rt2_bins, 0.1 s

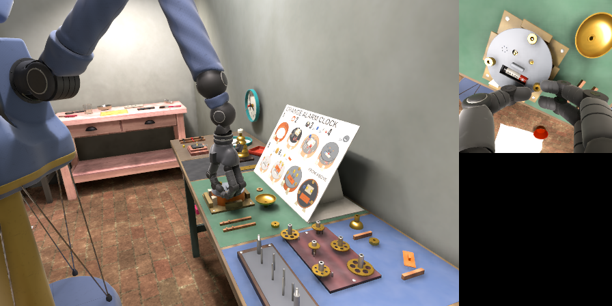R 59 -846 852, -1 5 -100, -52 -85 -4, 12, tips 0 -18 159, 15 17 160, -15 16 160. Base. Camera -760 -1134 1281, 90 29 -32, 29 -96 -6

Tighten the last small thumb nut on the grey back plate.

0 127 128 128 125 122 127 235 128 128 128 128 128 128 128 128 128 128 128 128
